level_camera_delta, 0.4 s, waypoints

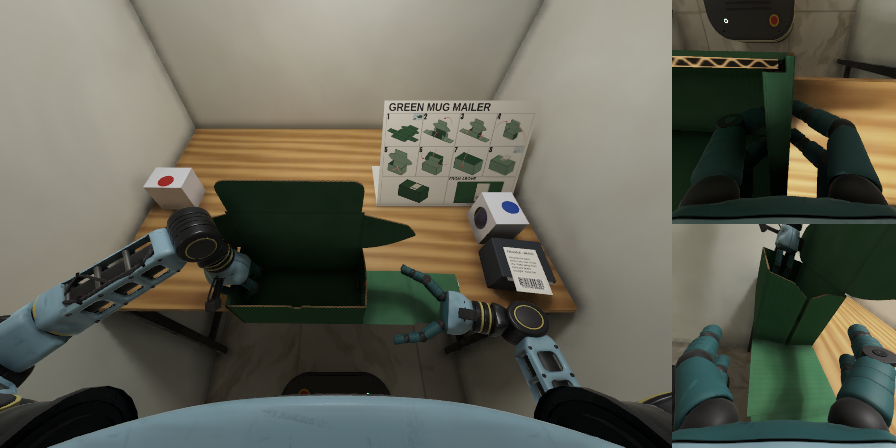R 143 533 171, -95 19 24, 16 -34 93, 112, tips 19 -72 128, 19 73 127, -19 73 127, -19 -73 127. L -210 547 216, 6 100 0, -100 6 0, 2, tips 18 11 129, 19 -7 130, -19 -7 130, -19 11 130. Base. Head 0 54. Camera 1386, 0 81 58, 100 0 0

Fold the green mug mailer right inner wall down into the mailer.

R541518460549518477500t500506503i500494503m500495503r500506503 L500508499499500500498t500471482i500542462m500541463r500457464 B500500500 E501500
